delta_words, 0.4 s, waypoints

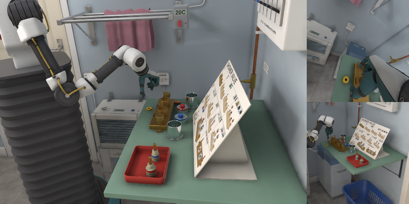R -59 496 1169, 0 100 0, 49 0 87, 40, tips 15 8 120, 15 83 117, 6 43 74, -10 40 66, -21 39 59. Base. Camera 592, -3 43 90, 100 7 0

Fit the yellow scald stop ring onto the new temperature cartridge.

R left 1 down 58 tipaway 0 close 14t501511486i501491490m500500500r500500500l500500500 B500500500
